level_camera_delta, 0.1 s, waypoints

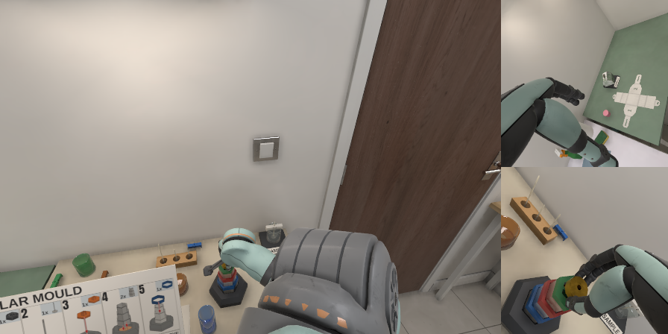R -70 642 453, 0 100 -1, -32 1 95, 23, tips 12 21 105, 20 57 105, 6 56 105. L -472 190 -399, 0 100 0, 92 0 -39, 81, tips 13 10 103, 18 -89 104, 3 -90 105. Base. Head -67 33. Camera 788, 0 55 83, 100 0 0

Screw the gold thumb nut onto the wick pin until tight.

R498499499501522499503t500498500i500501500m500502500 L498501500500500500500 B500500500 E505500
